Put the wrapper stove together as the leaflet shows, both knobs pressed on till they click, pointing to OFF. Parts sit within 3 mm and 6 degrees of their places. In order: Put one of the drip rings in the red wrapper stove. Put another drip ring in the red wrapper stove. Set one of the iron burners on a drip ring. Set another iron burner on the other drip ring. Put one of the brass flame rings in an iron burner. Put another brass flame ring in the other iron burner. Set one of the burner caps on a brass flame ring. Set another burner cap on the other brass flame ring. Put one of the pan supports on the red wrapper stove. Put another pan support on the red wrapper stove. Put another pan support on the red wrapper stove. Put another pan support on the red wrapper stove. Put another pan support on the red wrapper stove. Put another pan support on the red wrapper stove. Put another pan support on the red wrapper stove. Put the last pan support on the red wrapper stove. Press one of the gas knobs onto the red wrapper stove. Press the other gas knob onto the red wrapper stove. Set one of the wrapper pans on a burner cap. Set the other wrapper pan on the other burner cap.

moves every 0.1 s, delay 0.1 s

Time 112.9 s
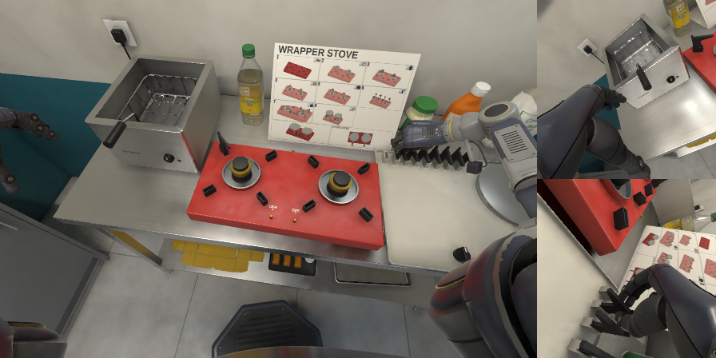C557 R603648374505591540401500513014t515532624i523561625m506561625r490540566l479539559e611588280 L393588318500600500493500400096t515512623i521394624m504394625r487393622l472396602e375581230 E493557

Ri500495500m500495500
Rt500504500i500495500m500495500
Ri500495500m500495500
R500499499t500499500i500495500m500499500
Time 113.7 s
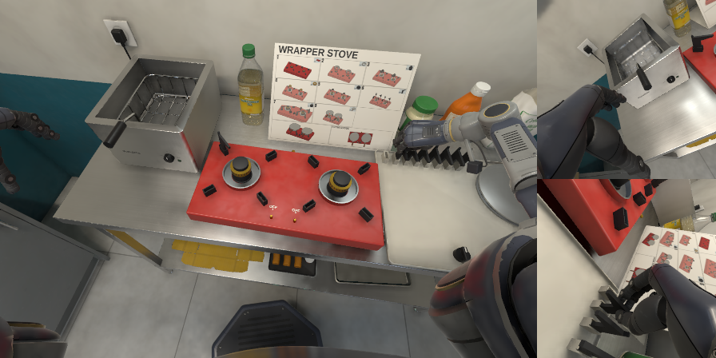C557 R604648374505591540401500513003t515536624i524555625m506554625r490540565l479540559e611588280 L393588318500600500493500400096t515512623i521394624m504394625r487393622l472396602e375581230 E493557

Ri499494498m499494497r500500497
Rr500500497l501501498
R500497499l501501498
R500490499r500500497l501501498
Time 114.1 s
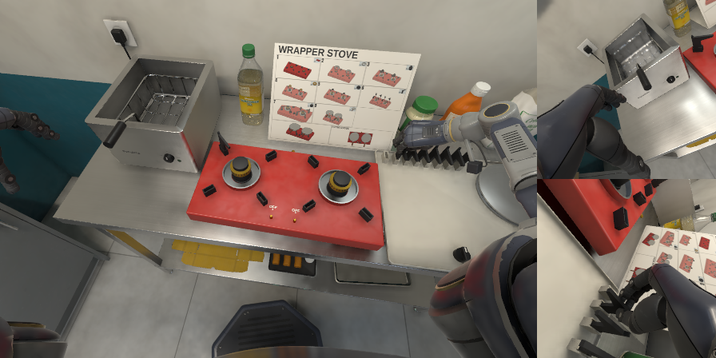C557 R604648374505591540401500513002t516538624i524555625m506554625r490540562l479540556e611588280 L393588318500600500493500400096t515512623i521394624m504394625r487393622l472396602e375581230 E493557

R500481499l500500498
R500479499r500501497l500500498
R499481499e505490500
R500489498m500494498r500501498l500501498
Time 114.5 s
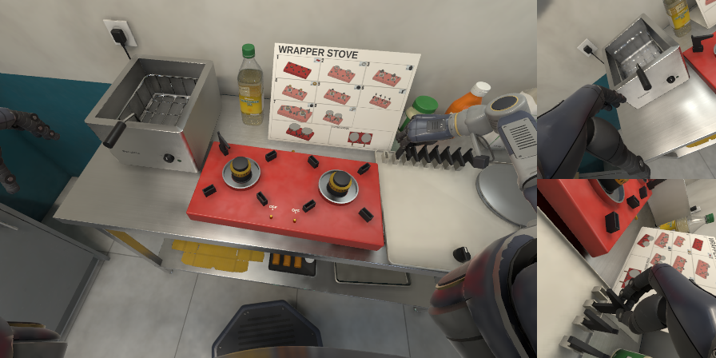C557 R604642374506591541401500513002t515538624i524554625m506554625r490541559l479540553e613586279 L393588318500600500493500400096t515512623i521394624m504394625r487393622l472396602e375581230 E493557

R500496498
hold
Rr500501499
R498499499t501516495i498492497m499492496
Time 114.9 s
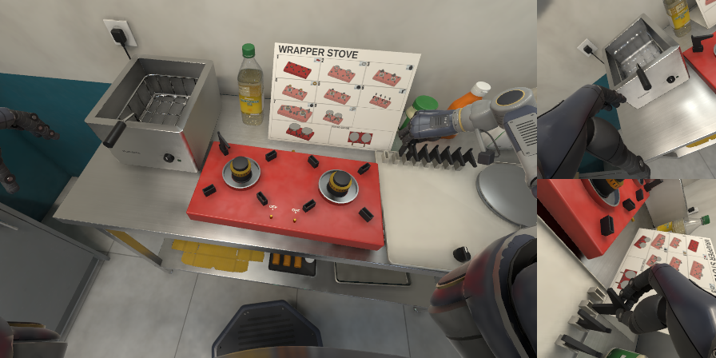C557 R604639374505591540401500513001t516538624i524554625m507554626r490541557l478541551e614584279 L393588318500600500493500400096t515512623i521394624m504394625r487393622l472396602e375581230 E493557

R489496498500502500500t503530485i496485493m498485491r500501501l500500501
R478493497500505501500t507545472i494477488m498477485
R464491496500508501500t507546468i494475486m497476483r499501500e504503487
R451489495500510501500t507546469i494474486m495475484l500500499e504501486
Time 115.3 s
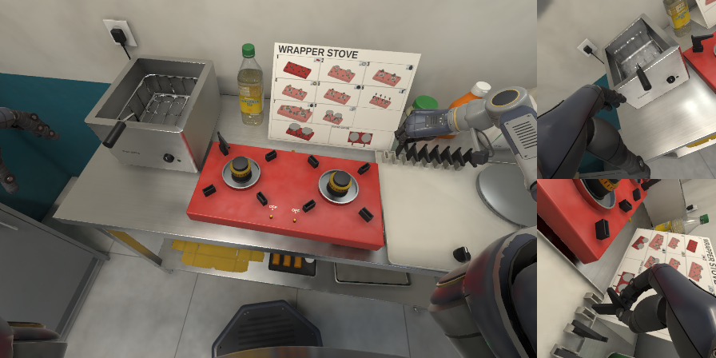C557 R599638374506591540401500516000t516539624i523554625m508553625r490542557l478541552e614585277 L393588318500600500493500400096t515512623i521394624m504394625r487393622l472396602e375581230 E493557

R442487495501512501500m497475483e504499490
R437487495501514502500r500500499e503495497
R436487494501514502500e502490506
R436486494501514502500e499488516
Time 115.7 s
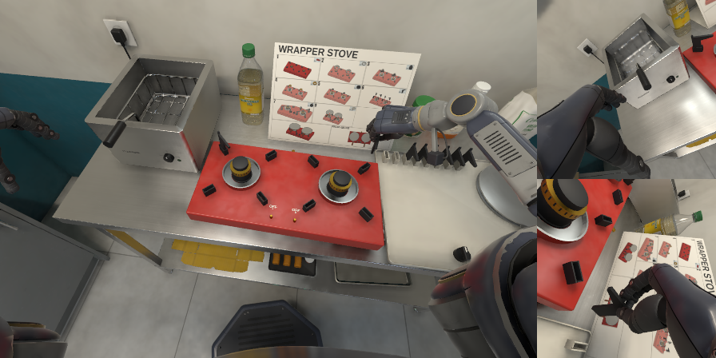C557 R578634373512591539405499531000t515540623i524554625m507553625r490543557l478542551e616584273 L393588318500600500493500400096t515512623i521394624m504394625r487393622l472396602e375581230 E493557

R436487494501514502500e494491525
R436487494501514502500
R437487495501514502500
R438488495501514502500
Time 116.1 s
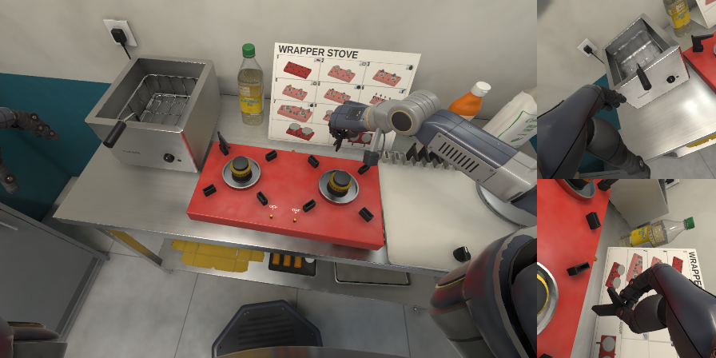C557 R546628370518591537415496553000t515540623i524554625m507553625r490543556l478541551e614581283 L393588318500600500493500400096t515512623i521394624m504394625r487393622l472396602e375581230 E493557

R437490495501515502500
R438492495502515502500e453513544
R442494495502513502500e451506541
R449496496501511501500
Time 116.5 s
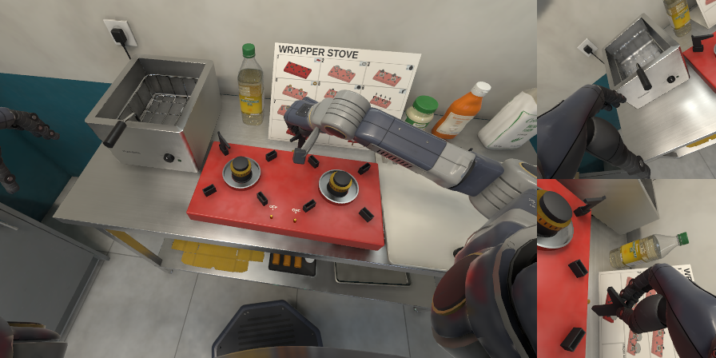C557 R518624368524591534428493569000t515540623i524554625m507553625r490543556l478541551e597588301 L393588318500600500493500400096t515512623i521394624m504394625r487393622l472396602e375581230 E493557

R463500496501509501500
R476502497501506501500
R489501498
hold
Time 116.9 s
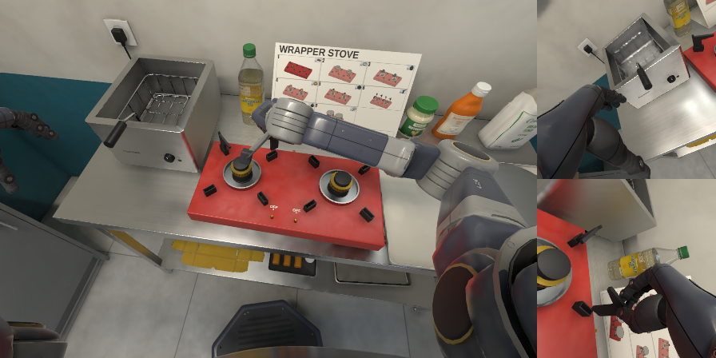C557 R501623366527591531439491579000t515540623i524554625m507553625r490543556l478541551e580590312 L393588318500600500493500400096t515512623i521394624m504394625r487393622l472396602e376581230 E493557

hold
hold
hold
hold
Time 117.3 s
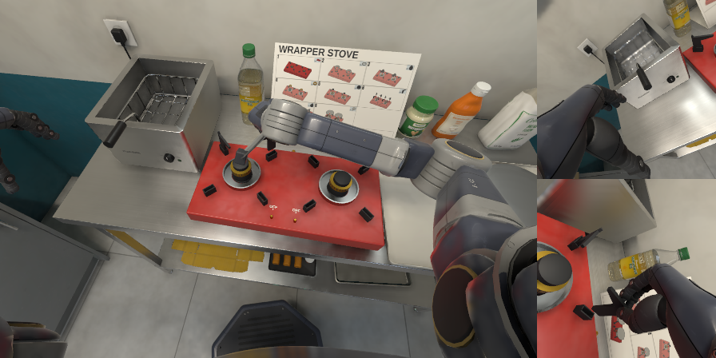C557 R500623366527591531439491579000t515540623i524554625m507553625r490543556l478541551e579590312 L393588318500600500493500400096t515512623i521394624m504394625r487393622l472396602e375581230 E493557

R502503498499499500500
R502506498499498500500
R502507498499498500500
R502507499
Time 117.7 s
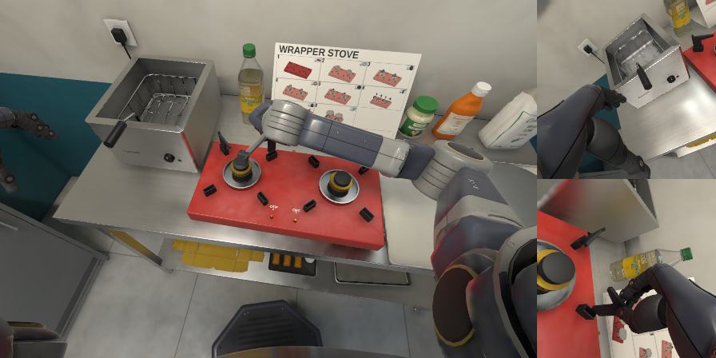C557 R500625366527591531438492578000t515540623i524554625m507553625r490543556l478541551e579590312 L393588318500600500493500400096t515512623i521394624m504394625r487393622l472396602e376581230 E493557

R501508499
R501509499
R501512499
R501513499e501504497
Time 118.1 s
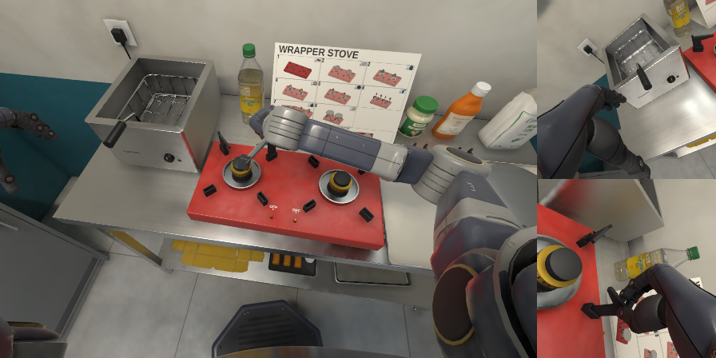C557 R500628366526591531437492577000t515540623i524554625m507553625r490543556l478541551e579592310 L393588318500600500493500400096t515512623i521394624m504394625r487393622l472396602e375581230 E493557

R501511499e501503498
R501508499e500503498
Re500502499
hold
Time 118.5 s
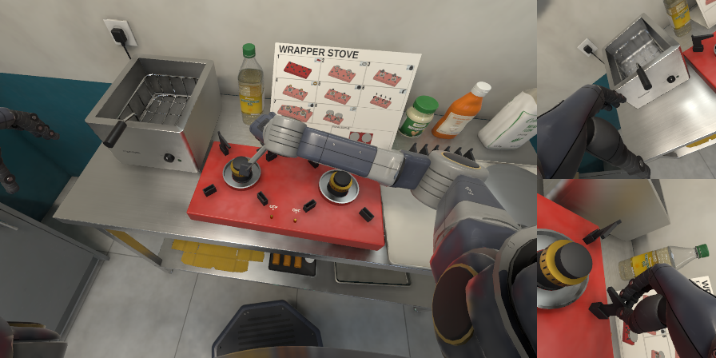C557 R500634366526591531437492577000t515540623i524554625m507553625r490543556l478541551e580594309 L393588318500600500493500400096t515512623i521394624m504394625r487393622l472396602e376581230 E493557

hold
hold
R502502499t503526488i497486494m498486493
Rt501500500i500499500m500499500
Rt500499500i500502500m502501500
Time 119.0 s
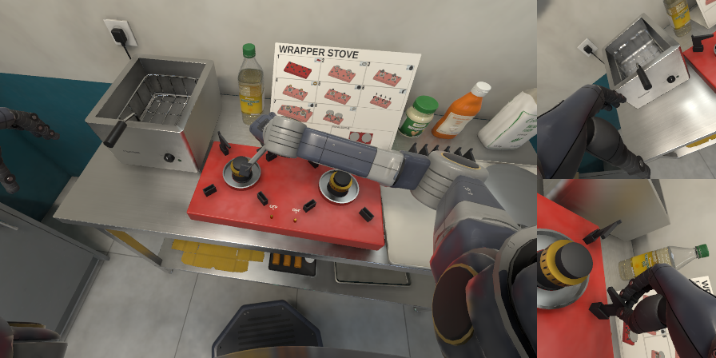C557 R500634366526591531437492577000t515539624i524554625m505553625r490543556l478541551e580594309 L393588318500600500493500400096t515512623i521394624m504394625r487393622l472396602e376581230 E493557

Rt500498500i500503500m505503500
Rt500497499i500504499m501504499
Rt500495500i500505500m500506500r500499502l500500501
R501499499m500505500r500498504l501497503
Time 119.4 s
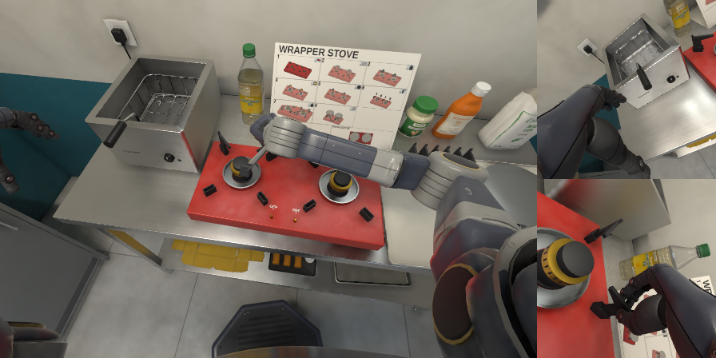C557 R500635366526592531437492577006t515536624i524557625m507557626r490543556l478541551e580594309 L393588318500600500493500400096t515512623i521394624m504394625r487393622l472396602e376581230 E493557

Rt500498501m500503500r500499503l501498505
R501493499t500497501i500503500m500503500r500499506l501499503
R502483499l500500502
R509475499500503501500r500499505l500500502
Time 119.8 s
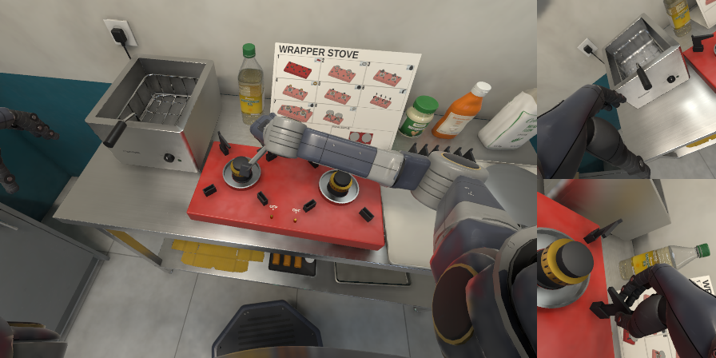C557 R500634366526592531437492577015t515532624i524561626m506562625r490541560l478539555e580594309 L393588318500600500493500400096t515512623i521394624m504394625r487393622l472396602e376581230 E493557

R520472500499509502500r500500502e508489502
R536479501497516503500r500500502l501500502e514493496
R551492501497522504500l501500502e519503486
R561503501497527505500e522510479
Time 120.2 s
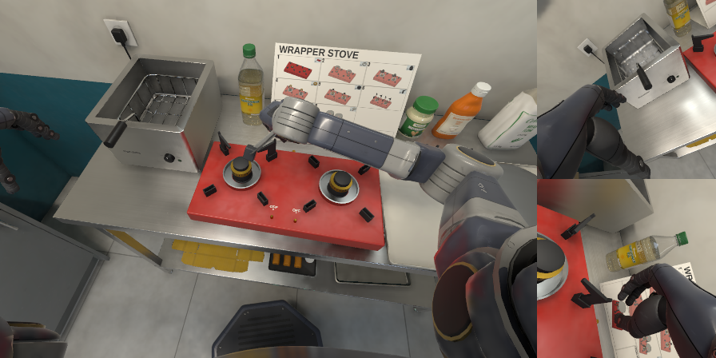C557 R509623366528593525448492585018t515530625i524563626m506563626r490540565l478539557e584591309 L393588318500600500493500400096t515512623i521394624m504394625r487393622l472396602e376581230 E493557

R565506502497529506500l500500502e522511476
R566507502497529506500e520511475
R566507501498529506500e518511475
R566506501499529506500e516510475
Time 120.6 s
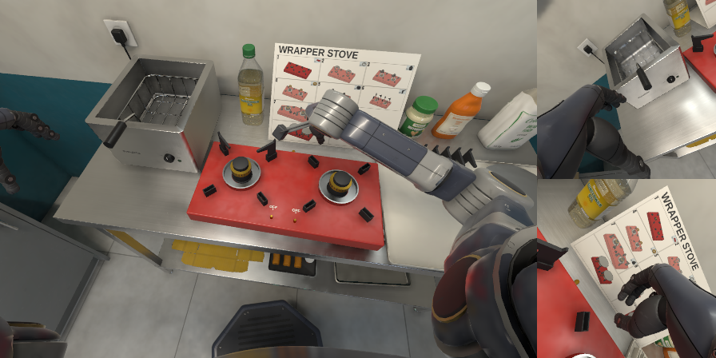C557 R537626367526596509489494599018t515530625i524563626m506563626r490540566l478539559e594596298 L393588318500600500493500400096t515512623i521394624m504394625r487393622l472396602e375581230 E493557

R566506501500528505500e513508476
R566507501501528505500e511508478
R566507500501529506500e509507480
R566507500502529506500e507505483
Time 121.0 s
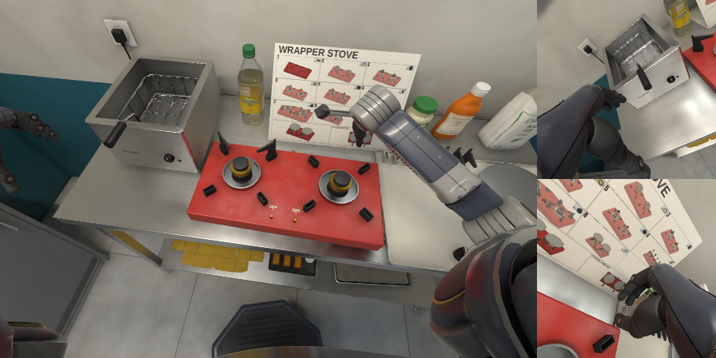C557 R566629367518598499533495594018t515530625i524563626m506563626r490540566l478539560e600600287 L393588318500600500493500400096t515512623i521394624m504394625r487393622l472396602e375581230 E493557

R566507500503529505500e505503486
R565507500504529505500e504502490
R565506500504528505500e503500494
R565506500504528504500e503498498
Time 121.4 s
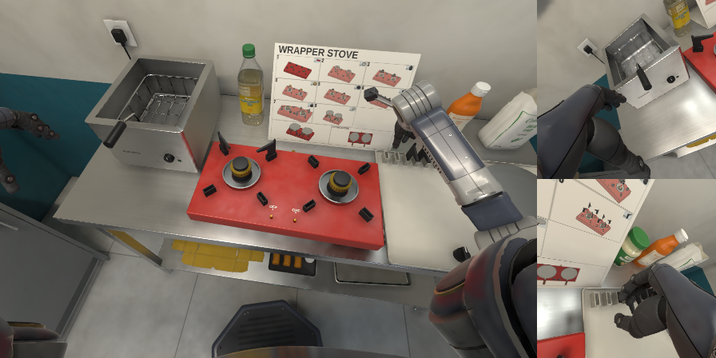C557 R595632368507600497572497570018t515530625i524563626m506563626r490540566l478539560e603602280 L393588318500600500493500400096t515512623i521394624m504394625r487393622l472396602e375581230 E493557

R566506499505529503500e503496502
R565506499506529502500e503494505
R564507499506529502500e502490510
R561507500506527502500e501487514
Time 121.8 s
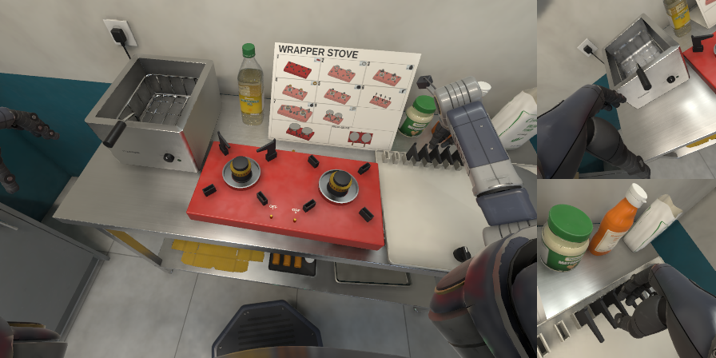C557 R624635368501600502595499532018t515530625i524563626m506563626r490540566l478539560e604600281 L393588318500600500493500400096t515512623i521394624m504394625r487393622l472396602e375581230 E493557

R556507500506525501500e500486517
R545507499505520499500e499487517
R530507499504514499500
R516505500502508499500
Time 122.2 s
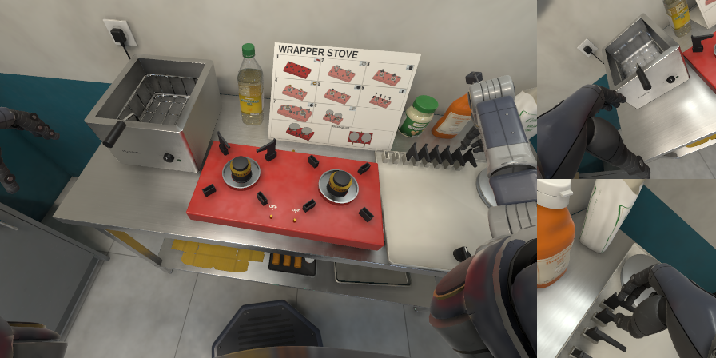C557 R646639368500600509600500497018t515530625i524563626m506563626r490540566l478539560e604594287 L393588318500600500493500400096t515512623i521394624m504394625r487393622l472396602e375581230 E493557

R506501500501503499500
hold
hold
hold
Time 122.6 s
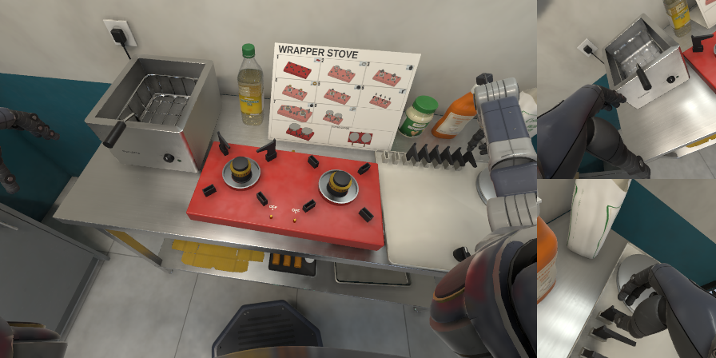C557 R653641368502599512599500487018t515530625i524563626m506563626r490540566l478539560e604593289 L393588318500600500493500400096t515512623i521394624m504394625r487393622l472396602e375581230 E493557

R499507499500499500500
R498514499t500502500i500499500m500499500
R498516499t501507498i499497499m500497499r500500499l501500499
R499513499t500502500i500499500m500499500r500500501l501500500
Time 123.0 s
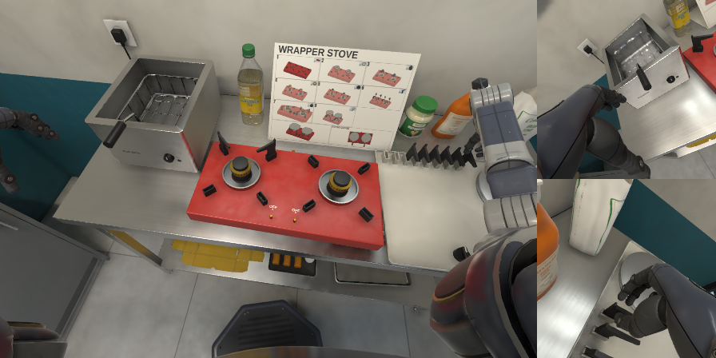C557 R653644368502599512599500487018t515530625i524563626m506563626r490540566l478539560e603594289 L393588318500600500493500400096t515512623i521394624m504394625r487393622l472396602e375581230 E493557

R499507499i500499500m500499500
R500502499r500500501
hold
Rt500505500i500496500m500496500
Rt500506500i500495500m500495500
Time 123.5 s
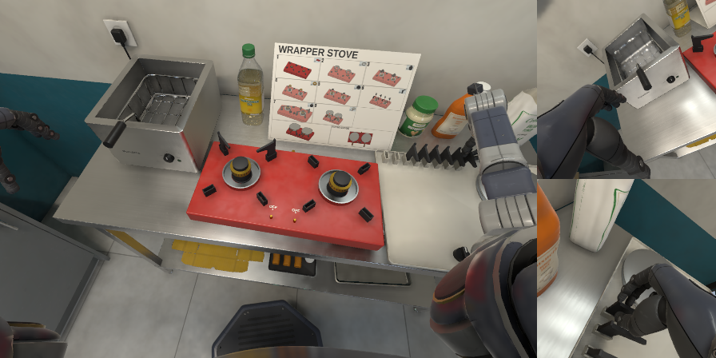C557 R653648368502599512599500487014t515532625i524561625m506561625r490540567l479539560e602595290 L393588318500600500493500400096t515512623i521394624m504394625r487393622l472396602e375581230 E493557

Rt500506500i500495500m500495500
Rt500506500i500495500m500494500
Rt500502500i500495500m500494500
Rt500504498i500498499m500498499r500500499
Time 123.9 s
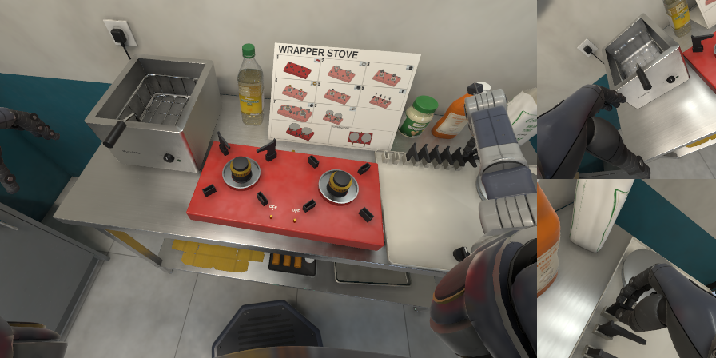C557 R653648368502599512599500487004t515538625i524556626m507556626r490540567l479539560e602595290 L393588318500600500493500400096t515512623i521394624m504394625r487393622l472396602e375581230 E493557

Rt501509496i499497498m499498497r500500498l500500499
Rt501514495i499497498m499497497r500500497l500500497
Ri499495498m499495497r500500497
Rr500500497l501500497
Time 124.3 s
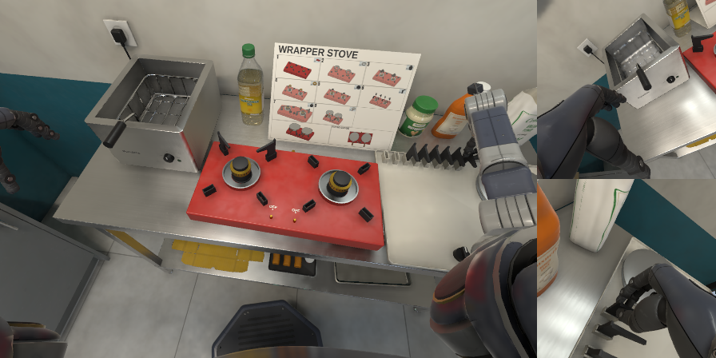C557 R653648368502599512599500487002t515539624i524556625m506556625r490540565l479539559e602595289 L393588318500600500493500400096t515512623i521394624m504394625r487393622l472396602e375581230 E493557

R499497499i498494498r500500497l501501497
R499489499r500500497
R500481498r500500497l500500498
R500479498r500500497l500500498
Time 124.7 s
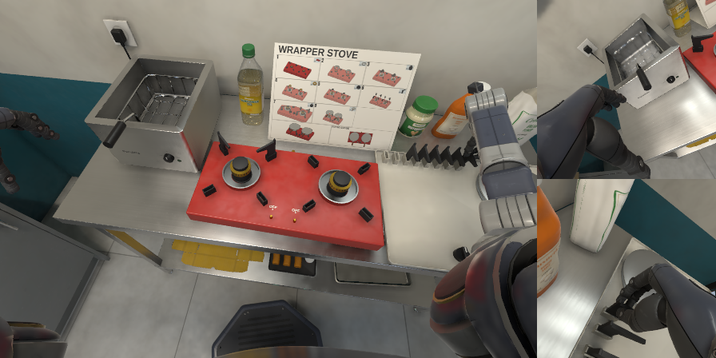C557 R652646369502599512599500487002t515539624i523556625m506556625r490540561l479540555e602594289 L393588318500600500493500400096t515512623i521394624m504394625r487393622l472396602e375581230 E493557

R500481499
R500488499
Rr500501498l500501498
hold
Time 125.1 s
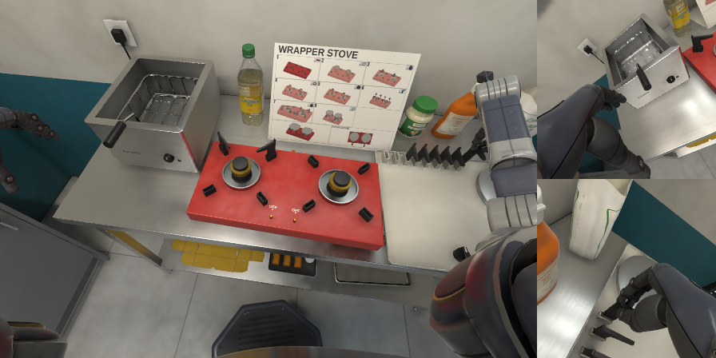C557 R653639368502599512599500487002t515539624i523556625m506556625r490540558l479540553e604593289 L393588318500600500493500400096t515512623i521394624m504394625r487393622l472396602e375581230 E493557

hold
R499489499t503523490i498488495m500489494r499502500l500501501
R496478498500499500500t506538478i496480490m499481489l500500501
R491467497500496500500t508547468i495475486m498476485e508492495
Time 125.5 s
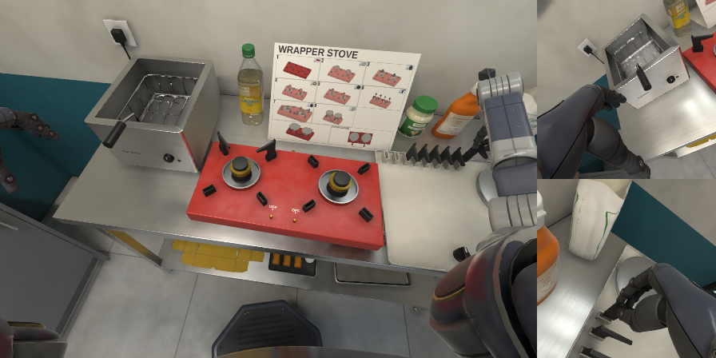C557 R652638368502599512599500487001t515539624i523555625m506556625r490541557l478541551e604592289 L393588318500600500493500400096t515512623i521394624m504394625r487393622l472396602e375581230 E493557

R483462496500494500500r500501499l500500499e509493492
R467470493500489500500m498476485e506504487
R453483491500484500500e502514482
R445492490500481499500e498518481
